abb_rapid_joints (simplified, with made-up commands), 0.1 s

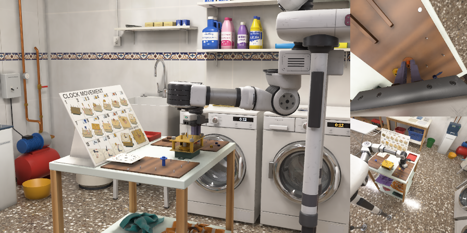R joints -31 94 91 117 87 87 124, 630 -198 19, 0 0 -100, -49 -87 0, 11. Torso joints 623. Base. Camera 53 1456 403, 37 -91 -16, -93 -38 0
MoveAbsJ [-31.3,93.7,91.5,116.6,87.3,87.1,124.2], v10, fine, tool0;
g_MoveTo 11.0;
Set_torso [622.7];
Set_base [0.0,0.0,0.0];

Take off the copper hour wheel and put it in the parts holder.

MoveAbsJ [-31.3,93.7,91.6,116.7,87.4,87.1,124.1], v20, fine, tool0;
g_MoveTo 24.0;
Set_base [0.0,-0.2,0.0];
